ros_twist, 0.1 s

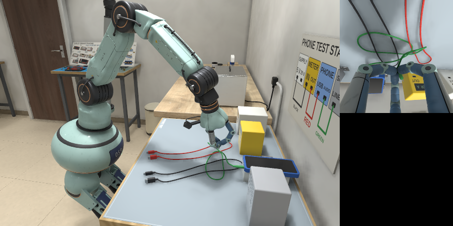R 524 -148 78, 28 15 -95, 27 93 23, 3, tips 0 -8 131, 10 6 133, -9 1 132. Base. Camera 510 -870 489, -21 90 -38, 97 22 -2

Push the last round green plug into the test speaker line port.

twist: {linear: {x: -0.001, y: -0.248, z: -0.001}, angular: {x: 0.10, y: -0.15, z: -0.67}}
gripper: {position: 0.000}
thumb: {thumb_x: 0.000, thumb_y: 0.000, thumb_z: 0.000}
index: {index_x: 0.000, index_y: 0.000, index_z: 0.000}
middle: {middle_x: 0.000, middle_y: 0.000, middle_z: 0.000}
cmd_vel: {linear: {x: 0.000, y: 0.000}, angular: {z: 0.00}}
